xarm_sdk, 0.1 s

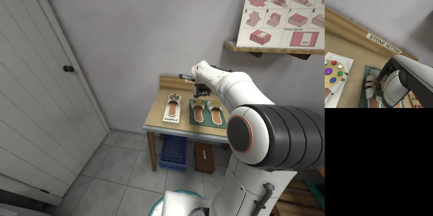R 704 42 905, 0 0 -100, 92 -39 0, 0, tips 24 51 155, 26 78 157, 9 63 92, -14 59 82, -31 59 74. Base. Camera 26 172 1364, 76 14 -64, 18 -98 0
arm.set_servo_cartesian([704.3, 42.3, 905.1, 180.0, 0.1, 67.2])
arm.set_gripper_position(0)
arm.move_thumb(24.1, 50.6, 155.0)
arm.move_index(26.1, 77.5, 156.8)
arm.move_middle(9.3, 62.6, 91.9)
arm.move_ring(-14.0, 59.0, 81.7)
arm.move_little(-30.7, 58.7, 74.2)
base.move(0.0, 0.0, 0.0)

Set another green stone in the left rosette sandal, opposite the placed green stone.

arm.set_servo_cartesian([704.0, 42.5, 903.7, 180.1, -0.1, 67.3])
arm.move_thumb(25.0, 55.3, 153.0)
arm.move_index(26.8, 73.6, 154.9)
arm.move_middle(9.2, 62.6, 91.8)
arm.move_ring(-14.1, 59.3, 81.3)
arm.move_little(-30.3, 58.7, 74.2)
